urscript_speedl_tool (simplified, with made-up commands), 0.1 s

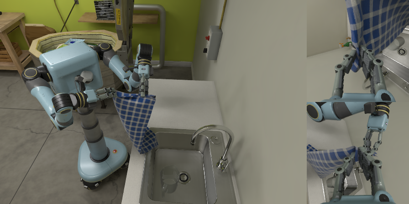R -191 622 737, 75 29 60, 54 -79 -29, 3. L -54 648 750, -4 60 -80, 3 80 60, 5. Camera 2031, -1 68 74, 100 1 0

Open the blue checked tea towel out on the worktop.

right: speedl(in_tool([0.051, 0.069, 0.037, 0.12, 0.15, -0.08]), a=5)
right: rq_move(255)
left: speedl(in_tool([-0.036, -0.025, -0.089, 0.19, -0.17, -0.17]), a=5)
left: rq_move(244)
